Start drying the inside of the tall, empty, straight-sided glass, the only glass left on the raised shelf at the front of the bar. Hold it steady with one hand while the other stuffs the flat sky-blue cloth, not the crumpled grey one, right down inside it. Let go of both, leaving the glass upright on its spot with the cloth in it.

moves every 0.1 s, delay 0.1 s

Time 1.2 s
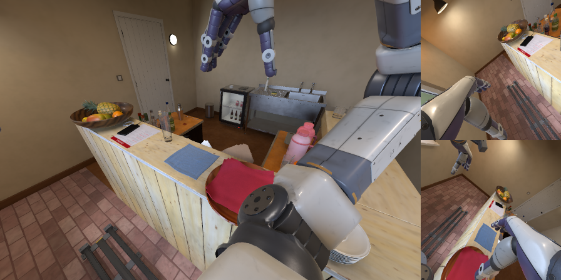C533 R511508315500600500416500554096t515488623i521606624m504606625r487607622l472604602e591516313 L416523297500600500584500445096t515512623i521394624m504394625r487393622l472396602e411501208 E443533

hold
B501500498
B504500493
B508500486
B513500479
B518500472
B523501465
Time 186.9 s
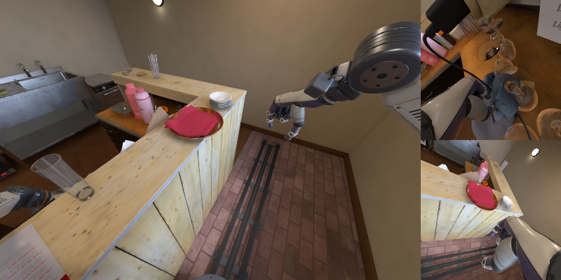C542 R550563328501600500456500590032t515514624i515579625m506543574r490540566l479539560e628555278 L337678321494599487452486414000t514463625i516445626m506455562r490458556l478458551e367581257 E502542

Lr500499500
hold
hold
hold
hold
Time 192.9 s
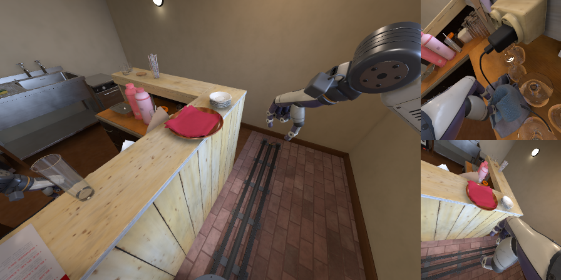C542 R550563328501600500456500590032t515514624i515579625m506543574r490540566l479539560e628555278 L329660326495599487452486414000t514463625i516445626m506455562r490457556l478458551e366575259 E502542

hold
hold
hold
hold
hold
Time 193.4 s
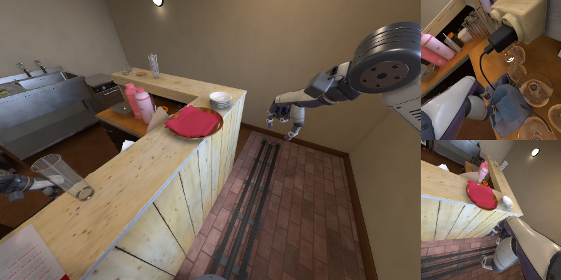C542 R550563328501600500456500590032t515514624i515579625m506543574r490540566l479539560e628555278 L329660326495599487452486414000t514463625i516445626m506455562r490457556l478458551e366575259 E502542

hold
hold
hold
hold
hold
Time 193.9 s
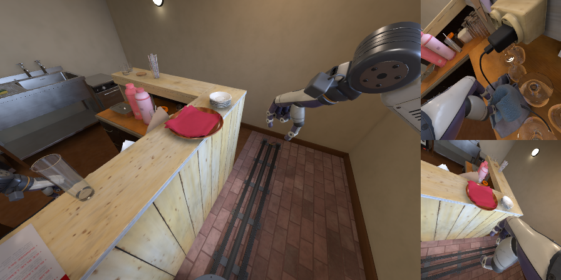C542 R550563328501600500456500590032t515514624i515579625m506543574r490540566l479539560e628555278 L329660326495599487452486414000t514463625i516445626m506455562r490457556l478458551e366575259 E502542

hold
L499488500
L498476499
L496467499
L497468498
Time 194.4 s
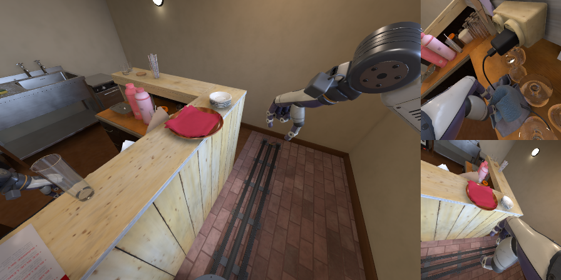C542 R550563327501600500456501590032t515514624i515579625m506543574r490540566l479539560e628555278 L329656326495599487452486414000t514463625i516445626m506455562r490457556l478458551e365573257 E502542

L497468498
L497469499
L497468499
L497468498500500500500
L498465498
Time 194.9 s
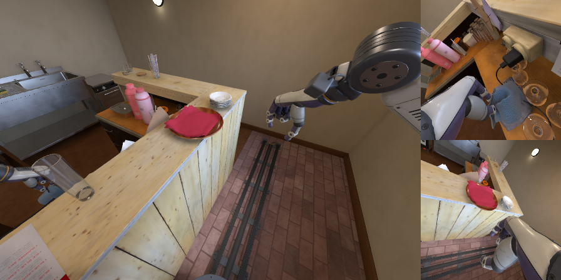C542 R550563328501600500456500590032t515514624i515579625m506543574r490540566l479539560e628555278 L327640325495599487452486414000t514463625i516445626m506455562r490457556l478458551e362565252 E502542

L498463497
L499460496
L500458496
L500456495
L501455495
